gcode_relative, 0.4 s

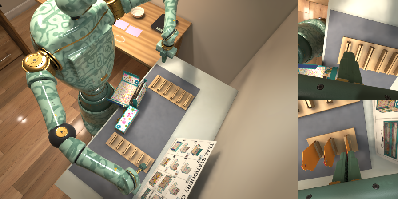R 611 -384 928, -3 0 -100, 100 0 -3, 3. L 389 283 996, -1 0 -100, 100 0 -1, 0. Base. Camera 667 -402 1875, -20 41 -89, 83 55 7

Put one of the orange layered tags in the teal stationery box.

T1 G91 G1 X1.8 Y0.9 Z53.7 A0.0 B0.0 C0.0 S0.2
